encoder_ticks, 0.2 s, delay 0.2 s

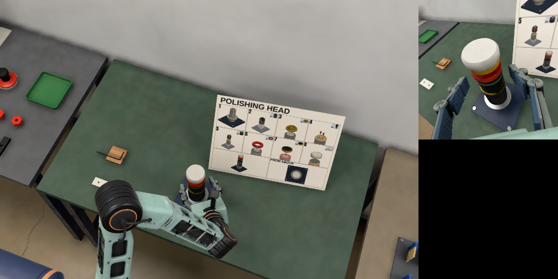R joints -7 24 -63 137 89 77 35, 443 -130 173, 75 40 -53, 47 -88 -1, 82. Torso joints 305. Base. Camera -153 -289 1614, 47 10 -88, 20 -98 0
1974,2316,1334,3607,3064,2923,2452,82,305,0,0,2048

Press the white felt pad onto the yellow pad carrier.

1989,2362,1378,3606,3120,2932,2420,76,305,0,0,2048
